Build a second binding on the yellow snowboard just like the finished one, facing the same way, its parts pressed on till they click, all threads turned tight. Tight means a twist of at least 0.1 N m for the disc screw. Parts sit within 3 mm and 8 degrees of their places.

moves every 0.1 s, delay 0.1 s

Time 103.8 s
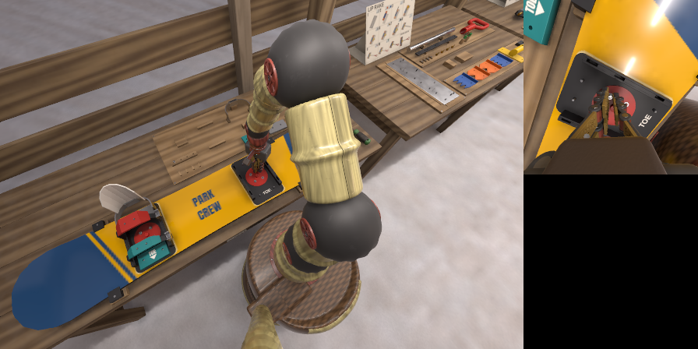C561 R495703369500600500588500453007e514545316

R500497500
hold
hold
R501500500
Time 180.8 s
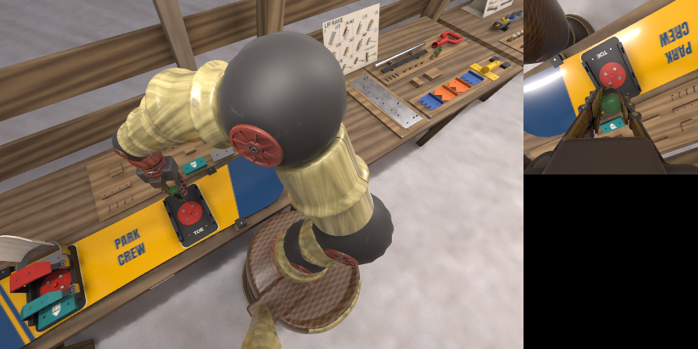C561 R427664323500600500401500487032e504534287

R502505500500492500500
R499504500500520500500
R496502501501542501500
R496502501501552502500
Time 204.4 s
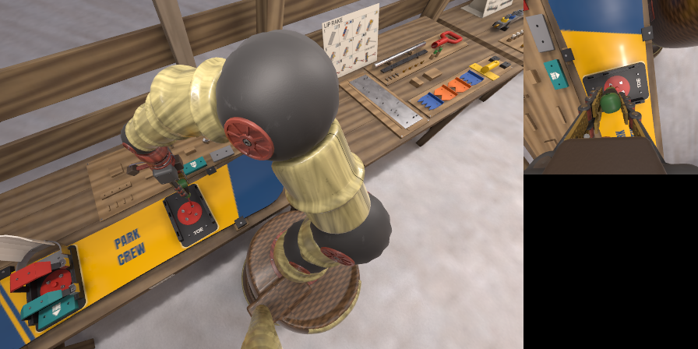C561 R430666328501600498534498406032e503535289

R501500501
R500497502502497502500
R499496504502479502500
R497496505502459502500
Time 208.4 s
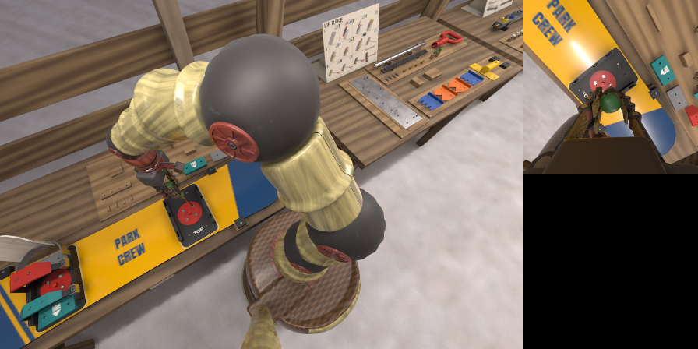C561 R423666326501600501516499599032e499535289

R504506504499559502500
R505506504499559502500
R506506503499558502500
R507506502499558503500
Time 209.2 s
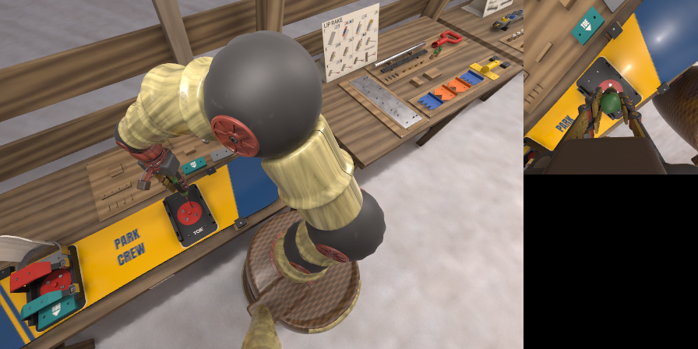C561 R427666330503600499596497472032e499535290

R504506499501535503500
hold
hold
hold
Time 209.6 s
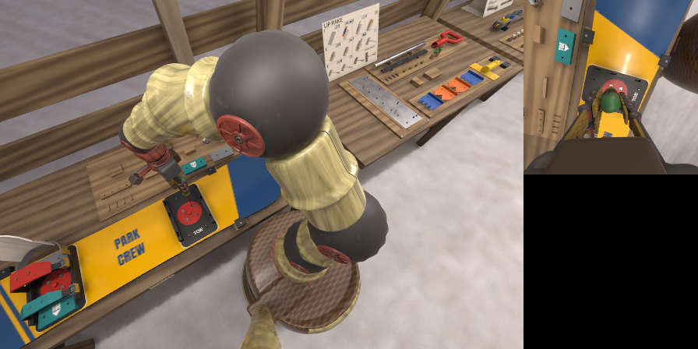C561 R429667329502600499577498436032e501535290

R502503498501516503500
R503502497501531503500
R504502496501536503500
R503501497501534502500
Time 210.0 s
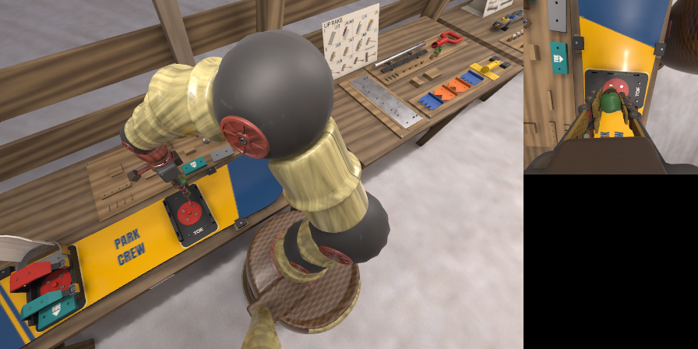C561 R429667329502600499561498421032e502535290

R501501498501522502500
hold
hold
hold
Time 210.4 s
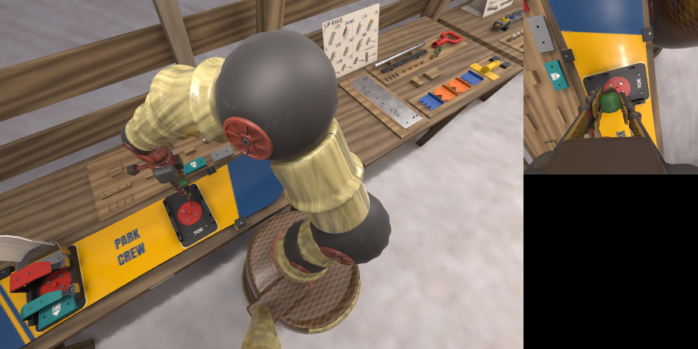C561 R430667328502600499534498406032e503535289

R501502499502515503500
R502502497502530502500
R502502496502536502500
R502502497502534502500
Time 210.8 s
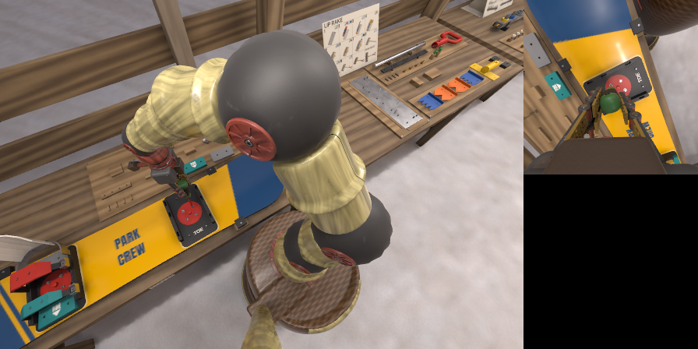C561 R430667327501600499508499400032e503534289

R501501499501522502500
hold
hold
hold
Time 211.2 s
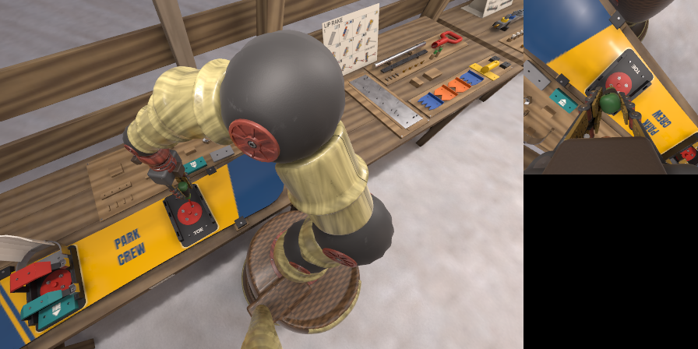C561 R431667326501600498483498401032e504534288

R501497500
R501494501502498501500
R500493504502479501500
R500494506501458501500
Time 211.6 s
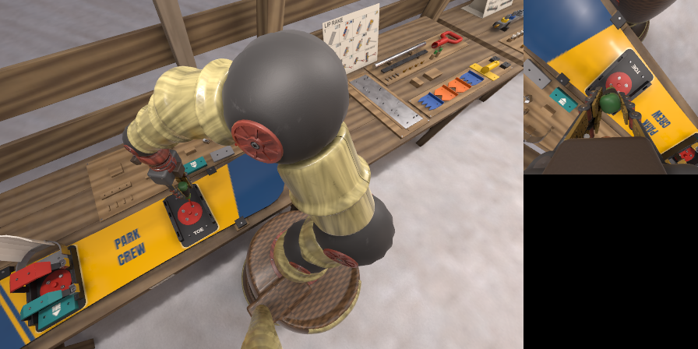C561 R431666326501600499488499401032e505534288

R499497505500447501500
R498498505500445500500
R497499504501446500500
R496499503501446500500
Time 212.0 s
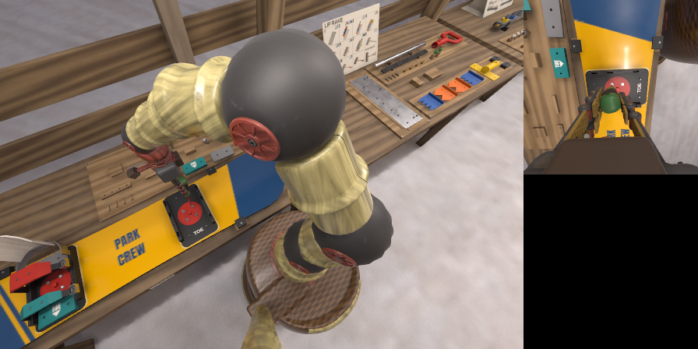C561 R430665329500600500561500421032e505534288

R495498501500445500500
R495498500500445500500
R495498499500446500500
R495498498500446500500
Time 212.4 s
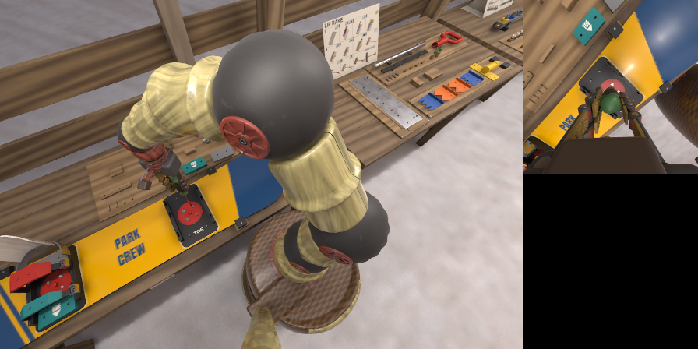C561 R427665329500600500599500490032e503535289

R496498497500445500500
R497498496500445500500
R498498495500445500500
R498498494500446500500
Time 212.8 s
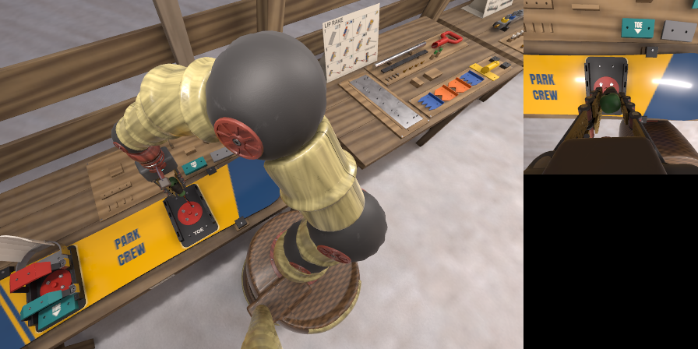C561 R425665328501600500575500566032e501535289

R499499493500446500500
R501498493500445500500
R503498494500445500500
R504498494500446501500
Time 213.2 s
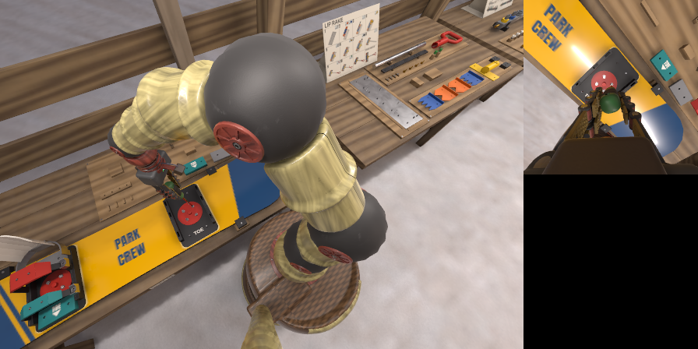C561 R424665325501600500504500600032e501535289

R505499494500446500500
R506498495501445500500
R507498496500445500500
R507498497500445500500
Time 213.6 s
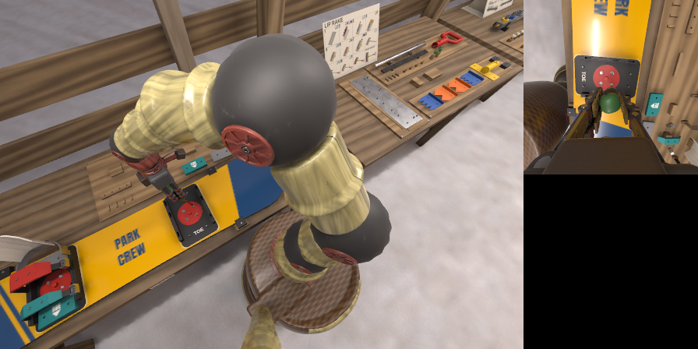C561 R426665323500600500430500571032e503534287

R508498499500446500500
R508498500500446500500
R508498501500445500500
R507499502501449500500
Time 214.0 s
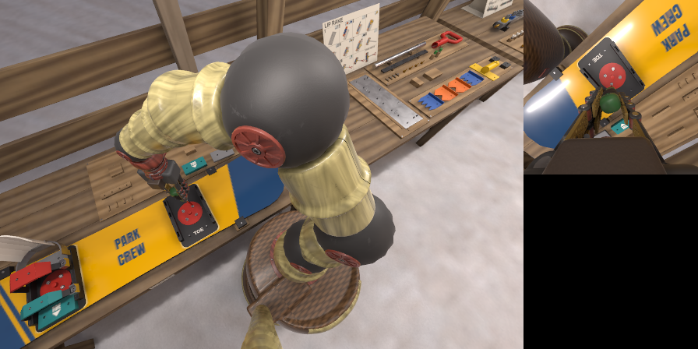C561 R428665323500600500400500498032e505534286

R505502501501468500500
R502505500500492500500
R499504499500520500500
R497503498500541500500
